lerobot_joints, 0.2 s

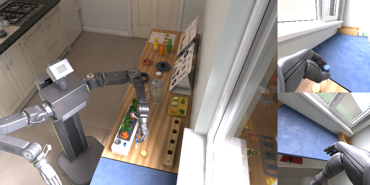R joints -1 113 8 118 -87 54 -144, 468 -362 1112, 0 0 -100, 100 0 0, 81, tips 13 -10 103, 18 89 104, 3 90 105, -11 90 102, -24 88 86. L joints 96 56 -101 97 104 -33 40, 587 147 1035, -9 -63 -77, -99 14 0, 11, tips 13 -27 105, 20 -51 106, 4 -50 105, -9 -35 47, -18 -35 43. Torso joints 717. Base. Camera 1168 -435 2306, -49 50 -71, 72 69 0
{"right_j1.pos": -0.9, "right_j2.pos": 112.9, "right_j3.pos": 8.4, "right_j4.pos": 117.9, "right_j5.pos": -87.3, "right_j6.pos": 54.1, "right_j7.pos": -143.6, "right_grip.pos": 100, "right_thumb_x.pos": 12.6, "right_thumb_y.pos": -10.4, "right_thumb_z.pos": 103.3, "right_index_x.pos": 17.7, "right_index_y.pos": 89.0, "right_index_z.pos": 104.3, "right_middle_x.pos": 3.3, "right_middle_y.pos": 89.6, "right_middle_z.pos": 105.3, "right_ring_x.pos": -10.5, "right_ring_y.pos": 89.9, "right_ring_z.pos": 102.2, "right_little_x.pos": -23.7, "right_little_y.pos": 87.8, "right_little_z.pos": 85.8, "left_j1.pos": 96.4, "left_j2.pos": 55.7, "left_j3.pos": -100.9, "left_j4.pos": 96.7, "left_j5.pos": 104.2, "left_j6.pos": -32.6, "left_j7.pos": 39.5, "left_grip.pos": 14, "left_thumb_x.pos": 12.6, "left_thumb_y.pos": -27.0, "left_thumb_z.pos": 104.6, "left_index_x.pos": 20.0, "left_index_y.pos": -51.4, "left_index_z.pos": 105.7, "left_middle_x.pos": 4.4, "left_middle_y.pos": -49.6, "left_middle_z.pos": 105.1, "left_ring_x.pos": -8.8, "left_ring_y.pos": -35.2, "left_ring_z.pos": 46.8, "left_little_x.pos": -18.5, "left_little_y.pos": -34.9, "left_little_z.pos": 42.8, "t1.pos": 716.8, "forward.pos": 0.0, "left.pos": 0.0, "turn_left.pos": 0.0}

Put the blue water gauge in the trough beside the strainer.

{"right_j1.pos": -0.8, "right_j2.pos": 112.9, "right_j3.pos": 8.4, "right_j4.pos": 117.9, "right_j5.pos": -87.3, "right_j6.pos": 54.1, "right_j7.pos": -143.6, "right_grip.pos": 100, "right_thumb_x.pos": 12.5, "right_thumb_y.pos": -10.3, "right_thumb_z.pos": 103.3, "right_index_x.pos": 17.8, "right_index_y.pos": 89.0, "right_index_z.pos": 104.3, "right_middle_x.pos": 3.3, "right_middle_y.pos": 89.6, "right_middle_z.pos": 105.3, "right_ring_x.pos": -10.6, "right_ring_y.pos": 89.9, "right_ring_z.pos": 102.2, "right_little_x.pos": -23.7, "right_little_y.pos": 87.8, "right_little_z.pos": 85.8, "left_j1.pos": 93.2, "left_j2.pos": 57.3, "left_j3.pos": -95.7, "left_j4.pos": 100.8, "left_j5.pos": 113.4, "left_j6.pos": -38.1, "left_j7.pos": 25.2, "left_grip.pos": 0, "left_thumb_x.pos": 14.8, "left_thumb_y.pos": -39.2, "left_thumb_z.pos": 101.1, "left_index_x.pos": 19.1, "left_index_y.pos": -43.6, "left_index_z.pos": 103.6, "left_middle_x.pos": 4.4, "left_middle_y.pos": -44.6, "left_middle_z.pos": 102.9, "left_ring_x.pos": -9.0, "left_ring_y.pos": -35.3, "left_ring_z.pos": 46.6, "left_little_x.pos": -18.1, "left_little_y.pos": -34.9, "left_little_z.pos": 42.7, "t1.pos": 716.8, "forward.pos": -0.1, "left.pos": 0.1, "turn_left.pos": 0.0}
